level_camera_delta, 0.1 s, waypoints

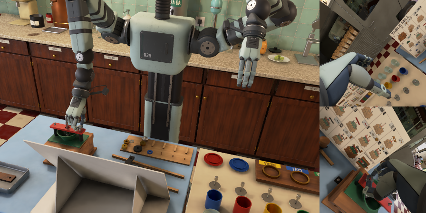R -270 620 870, 0 100 1, -26 1 -97, 9, tips 14 24 91, 15 53 92, 5 38 52, -8 36 47. L 261 331 762, 0 100 0, 25 0 97, 81, tips 13 10 103, 18 -89 104, 3 -89 105, -11 -90 102. Base. Camera 776, 3 51 86, 100 -6 0

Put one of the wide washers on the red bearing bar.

R501505499500500500491t500505498i501494498m500500501r500500500 L500500500500500500500 B499499500
